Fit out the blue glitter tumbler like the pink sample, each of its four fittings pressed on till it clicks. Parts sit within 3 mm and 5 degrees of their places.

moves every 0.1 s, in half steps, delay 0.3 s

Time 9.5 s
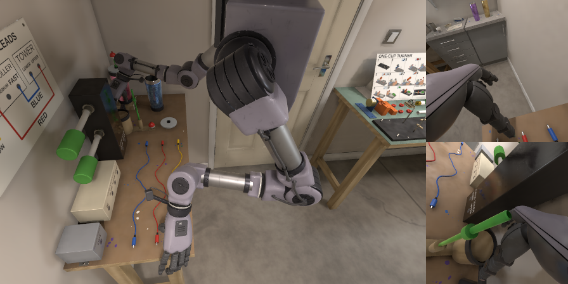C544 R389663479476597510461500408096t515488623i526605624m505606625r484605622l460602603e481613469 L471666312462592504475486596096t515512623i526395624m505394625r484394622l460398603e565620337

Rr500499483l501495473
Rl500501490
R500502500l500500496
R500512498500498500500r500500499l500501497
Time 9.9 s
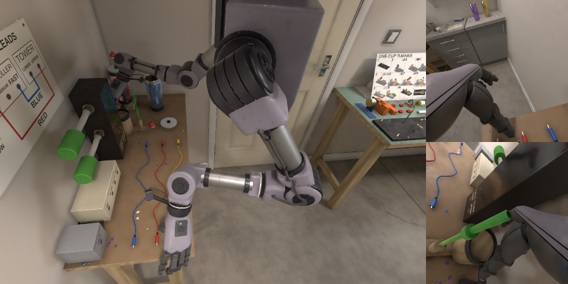C544 R389663479476597510461500408096t515488623i526605624m505606625r489540576l473537578e481613469 L471666312462592504475486596096t515512623i526395624m505394625r484394622l460398603e565620337

R500522498
R498530498
R496536500
R496538500
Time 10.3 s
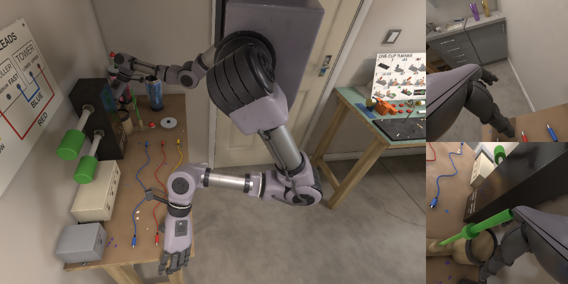C544 R389664479476597510462500408096t515488623i526605624m505606625r489540567l473537560e481613469 L471666312462592504475486596096t515512623i526395624m505394625r484394622l460398603e565620337

R496534500500498500500
R496524500
R498516502
hold
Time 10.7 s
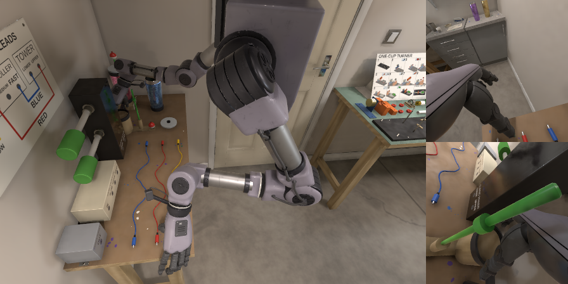C544 R388672479477597510462500408096t515488623i526605624m505606625r489540566l473538559e479611469 L471666312462592504475486596096t515512623i526395624m505394625r484394622l460398603e565620337

R500502500
R498500500
hold
hold
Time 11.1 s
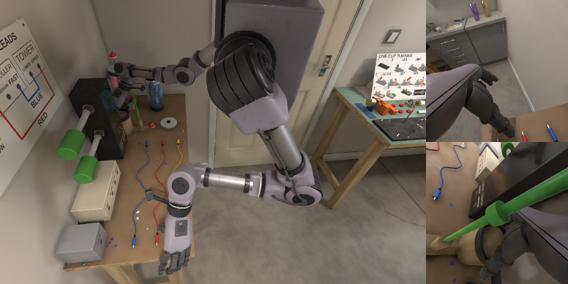C544 R388676479476597510463500407096t515488623i526605624m505606625r489540566l473538559e477609469 L471666312462592504475486596096t515512623i526395624m505394625r484394622l460398603e565620337

hold
Rt500502501i500499501m500498500
Rt500505501i500495501m500495500
Rt500508501i499492501m500492500
Rt500507501i500501500m500495500
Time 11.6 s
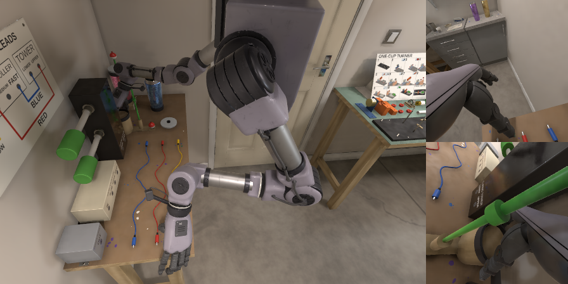C544 R387676479476597510463500407096t515488623i526605624m505606625r489540566l473538559e477609469 L471666312462592504475486596096t515512623i526395624m505394625r484394622l460398603e565620337

Rt500502501m500495500
Rt500511502i500499500m500496500r500500499
Rt501530502i499486503m500487500r500500497l500500498
Rt502549498i498477504m500478499
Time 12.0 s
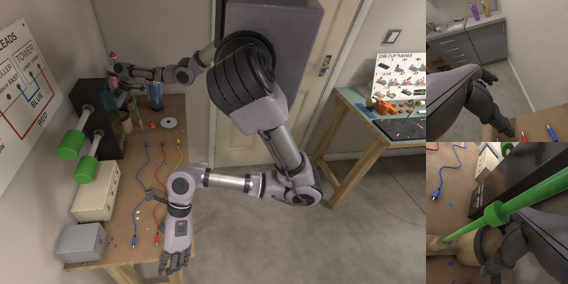C544 R387676479476597510463500407093t515492624i526602626m505599625r489540566l473538559e477609469 L471666312462592504475486596096t515512623i526395624m505394625r484394622l460398603e565620337

Rt503554495i498474504m500475498r500500497l500500497
Ri498475503r500500497
Ri498475503r500500497l500500498
R500494500i498476503m500474498r500500497l500500498
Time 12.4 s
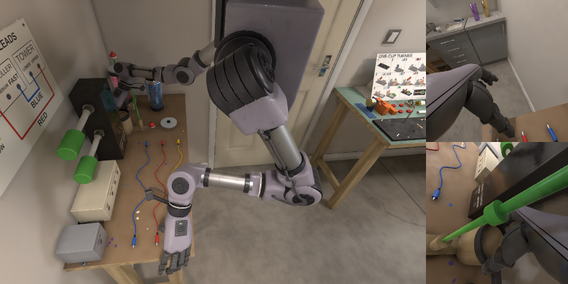C544 R387675479476597510463500407089t514495624i525600626m505598625r489540564l473538558e477609470 L471666312462592504475486596096t515512623i526395624m505394625r484394622l460398603e565620337

R500484500t505551495i498476503m500473497r500500497l500500498
R500468500502502500500
R500452502502504500500r500501498l500501498
R503438510500510500500
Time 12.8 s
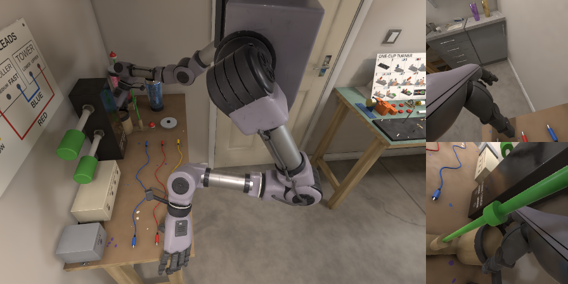C544 R388675480476597510463500407088t514496625i525599626m505599626r489540560l473538555e477609470 L471666312462592504475486596096t515512623i526395624m505394625r484394622l460398603e565620337

R504426522500518500500
R507416531502522500500t505551495r500501498l500501498
R510412539502524500500
R513408547502528500500
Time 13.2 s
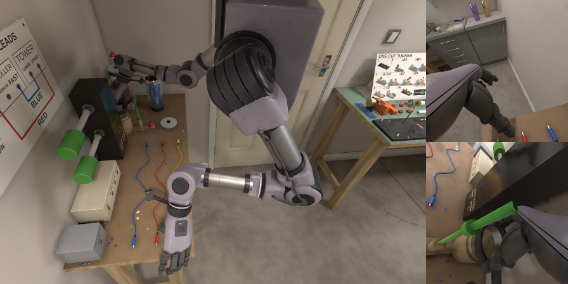C544 R388663481477597512457501410088t514496625i525599626m505599626r488541558l473539553e480612469 L471666312462592504475486596096t515512623i526395624m505394625r484394622l460398603e565620337

R513412549502528500500r500502499l500501499
R515418549504530500500
R518418552504532500500
R520426552504530500500
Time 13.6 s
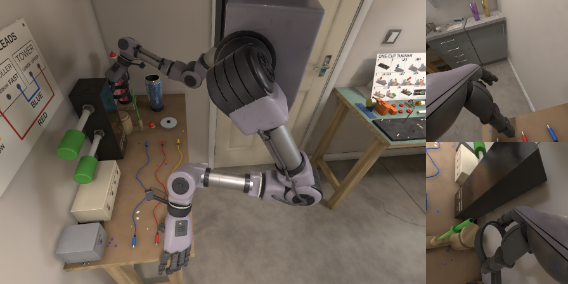C544 R391644490479596517441502419088t514496625i525600626m505598626r488542556l472540551e484614473 L471666312462592504475486596096t515512623i526395624m505394625r484394622l460398603e565620337

R522432554504530502500
R524436556504534502500
R528444553504534502500
R528452553504534502500
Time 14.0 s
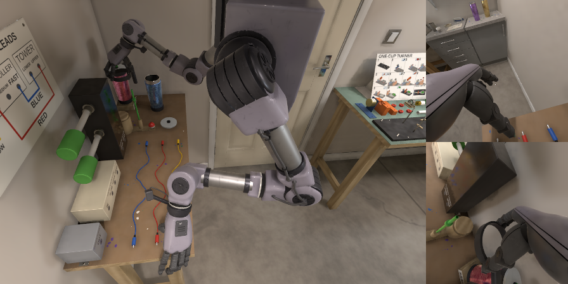C544 R395627501484596524424504435088t514496625i525600626m505598626r488543555l472540550e486613479 L471666312462592504475486596096t515512623i526395624m505394625r484394622l460398603e565620337

R532462555502536502500
R534474555500536502500
R538486552498536502500
R540504550496536502500
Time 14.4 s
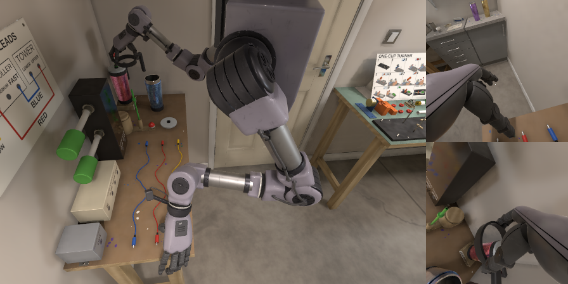C544 R401616513489595530410504456088t514496625i525600626m505598626r488543555l472540550e489612486 L471666312462592504475486596096t515512623i526395624m505394625r484394622l460398603e565620337

R541520546496536502500
R541538540496536502500
R540554534496534500500t506551495i498475503
R539572526496532500500
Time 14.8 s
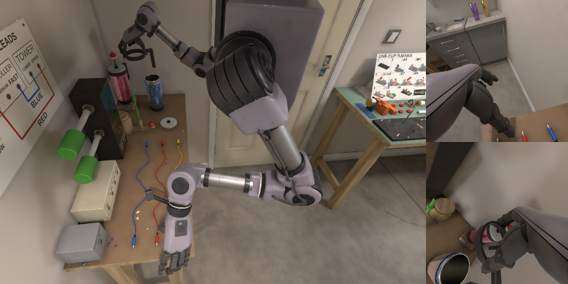C544 R410614524496595530402501482088t514496625i525600626m505598626r488543555l472540550e496613493 L471666312462592504475486596096t515512623i526395624m505394625r484394622l460398603e565620337

R534582518496530500500
R525578509498524500500
R517568506500518500500
R510556503500514500500
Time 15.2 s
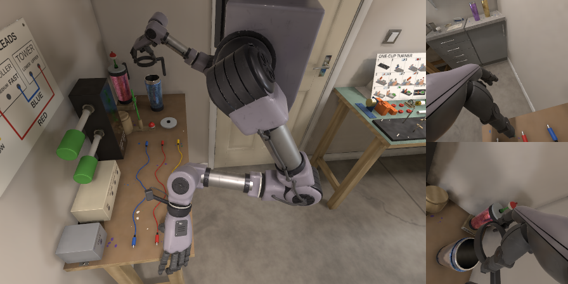C544 R419627530502596527400500507088t516496625i525599626m505598626r488543555l472540550e508617496 L471666312462592504475486596096t515512623i526395624m505394625r484394622l460398603e565620337

R504540502500510500500
R502526500t503551495
R500514500502502500500
R500506500
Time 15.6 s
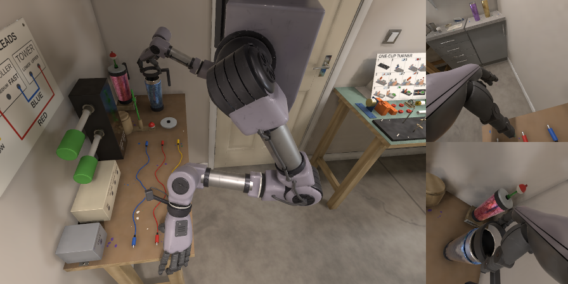C544 R422640531505597526402500519088t516496625i525599626m505598626r488543555l472540550e515622492 L471666312462592504475486596096t515512623i526395624m505394625r484394622l460398603e565620337

hold
R500500500
hold
Rt502550495i498475503
